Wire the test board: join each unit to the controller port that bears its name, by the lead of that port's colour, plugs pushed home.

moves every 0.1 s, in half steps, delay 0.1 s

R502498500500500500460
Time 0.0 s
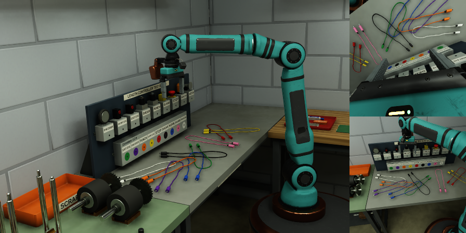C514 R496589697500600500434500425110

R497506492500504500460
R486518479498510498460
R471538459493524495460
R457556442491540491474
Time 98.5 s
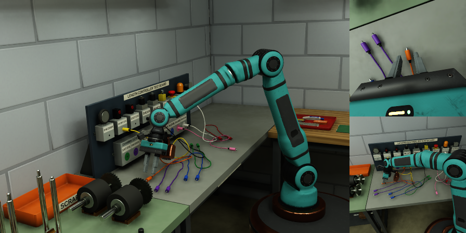C514 R467659640478591464415500553031

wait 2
R502502500500496500500
R502510500500492500500
R502520500
R502528500
R502526500
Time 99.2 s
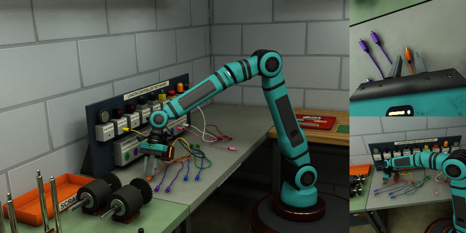C514 R466662640479591464413500550031

R502522500
R502514500
hold
hold
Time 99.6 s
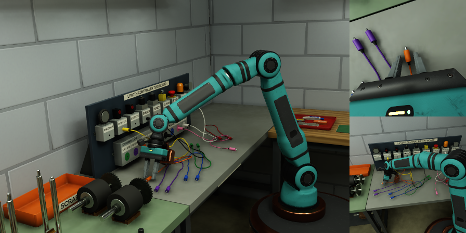C514 R466666640479591464413500550031

hold
R502498500500500502468
hold
hold
hold
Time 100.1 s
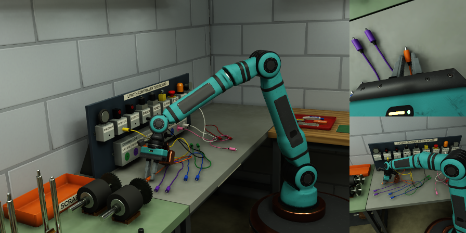C514 R466666640479591464413500550014

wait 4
R504472502502496500500
R508446501504492502500
R518410500508480503500
R532390498513468505500
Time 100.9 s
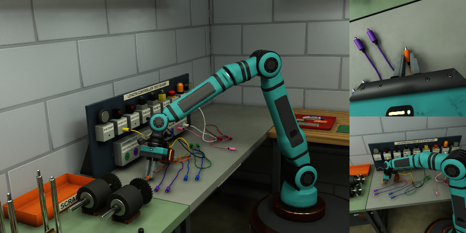C514 R467661640480591464412499547013

R544374499513444505500
R551372502513424505500
R551378506508410503500
R547392509504404502500
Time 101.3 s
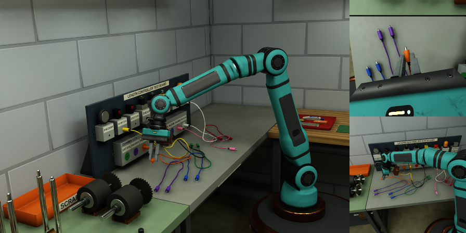C514 R474640640489593466401493514013

R544402513500402498500
R542408515500400496500
R541412522502400496500
R539412528502400498500
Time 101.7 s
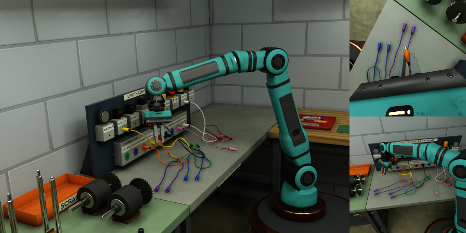C514 R480625642507594466407493464013

R538412538504400500500
R540412550504400502500
R542418566504400504500
R545426579505402506500
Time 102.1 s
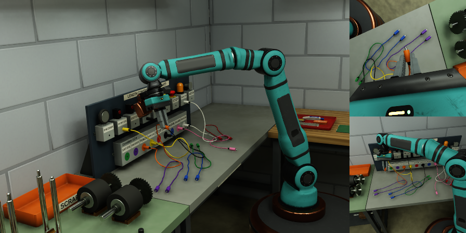C514 R487610648524594478445495417013

R544438592503402506500
R545450598503402506500
R541464600502400502500
R539476600504400500500
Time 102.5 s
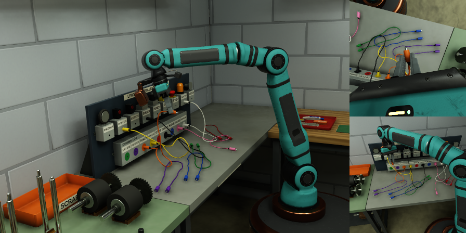C514 R494599663529596496501495400013

R536488603504400498500
R532496603506400497500
R526506608506400497500
R518512609508400497500
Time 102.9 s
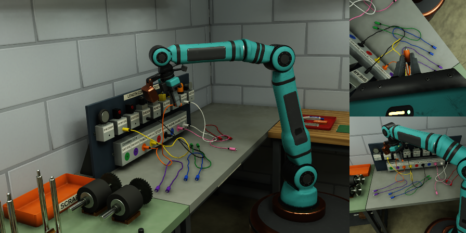C514 R501596681527595515558497418013

R511522614508400497500
R503528614508400499500
R492536612508400501500
R485540602506400501500
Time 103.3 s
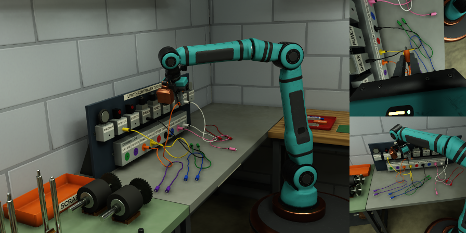C514 R503600700514594531594497465013

R476544589506400503500
R468546578506400503500
R463546567507400505500
R459546561505402508500
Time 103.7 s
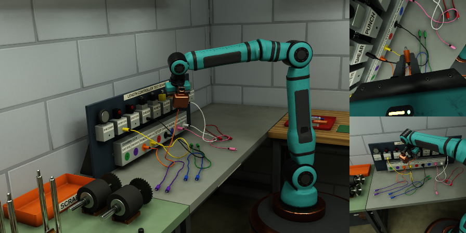C514 R499608717492593537597498525013

R454546557505404508500
R450544556503410508500
R447536552503430506500
R449526544501452506500
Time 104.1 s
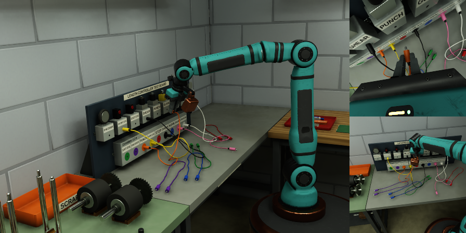C514 R491616727470591529567499574013

R461516531500474504500
R476508517
R489500507
hold
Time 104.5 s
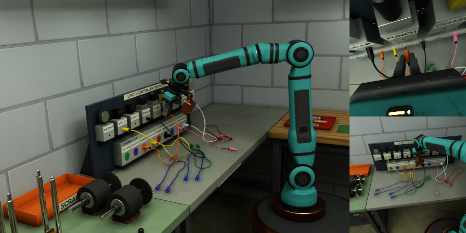C514 R484620734463590521549500587013

hold
hold
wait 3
R492498505500498500500
R483498510
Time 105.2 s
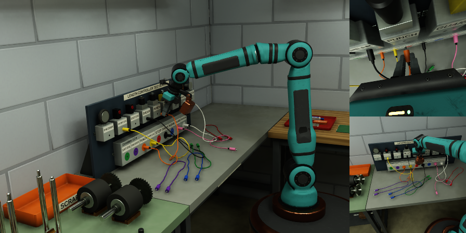C514 R483620734462590521549500587013

R479498512
R485496510
R489496507500500502500
R489496507
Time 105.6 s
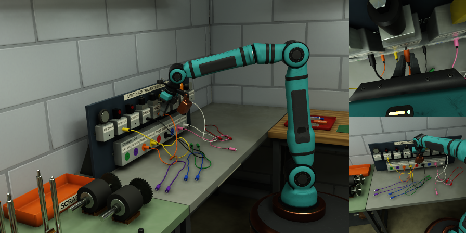C514 R480620736463590521549500587013

R487496510
R485496510
hold
hold
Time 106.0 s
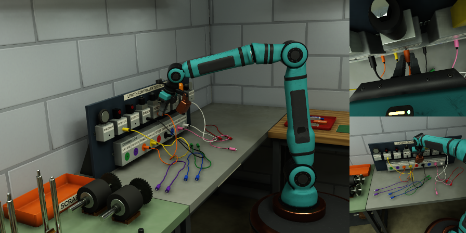C514 R478620736463591520549500587013

R496498502
R502498500
R504498500
hold
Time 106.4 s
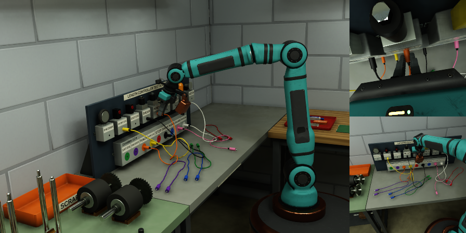C514 R478620737462590521549500587013

R504496500
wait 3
R504496500500500500518
hold
hold
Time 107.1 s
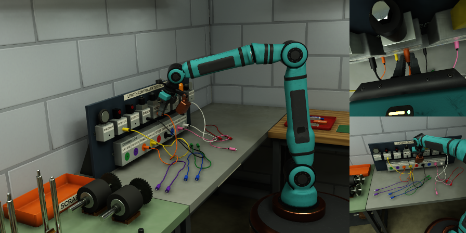C514 R478620737462590521549500587021

hold
R504496498500502500500
R513482490500512500500
R526466477500526500500
R531458456500548502500
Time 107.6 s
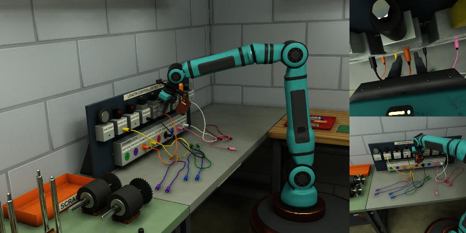C514 R478620736463590522550500587031

R532464440500566502500
R522480423502584502500
R517494416502594500500
R512502408502598500500
